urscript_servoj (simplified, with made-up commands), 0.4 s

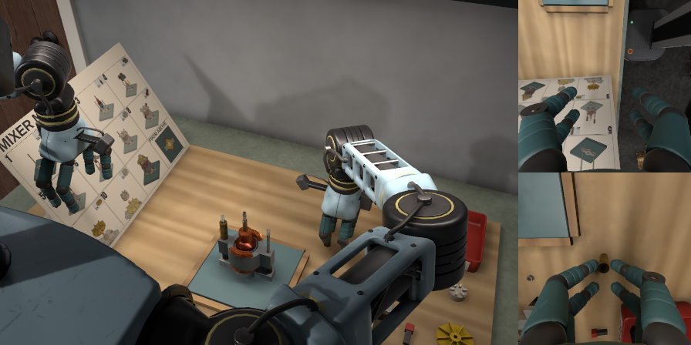R joints 85 33 -103 65 -87 73 -144, 580 -227 49, 0 1 -100, 100 -6 0, 15, tips 18 -16 131, 19 16 131, -19 17 131, -19 -16 131. L joints 103 59 -94 124 -81 92 -118, 391 193 215, 1 0 -100, -100 6 -1, 74, tips 18 45 131, 19 -45 131, -19 -45 131, -19 45 131. Torso joints 755. Base. Camera -116 -324 780, 72 27 -64, 34 -94 -1
right: servoj([1.4762, 0.5719, -1.7913, 1.1338, -1.5249, 1.2821, -2.5165])
right: rq_move(221)
right: set_thumb([0.018, -0.016, 0.131])
right: set_index([0.019, 0.016, 0.131])
right: set_middle([-0.019, 0.017, 0.131])
right: set_ring([-0.019, -0.016, 0.131])
left: servoj([1.7989, 1.0311, -1.6372, 2.1609, -1.4076, 1.6055, -2.0680])
left: rq_move(86)
left: set_thumb([0.018, 0.045, 0.131])
left: set_index([0.019, -0.045, 0.131])
left: set_middle([-0.019, -0.045, 0.131])
left: set_ring([-0.019, 0.045, 0.131])
set_torso([0.755])
set_base([0.000, 0.000, 0.0000])

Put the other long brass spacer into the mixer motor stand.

right: rq_move(233)
right: set_thumb([0.018, -0.013, 0.131])
right: set_index([0.019, 0.014, 0.131])
right: set_middle([-0.019, 0.010, 0.131])
right: set_ring([-0.019, -0.008, 0.131])
left: rq_move(85)
left: set_thumb([0.018, 0.046, 0.131])
set_base([0.000, 0.000, 0.0001])
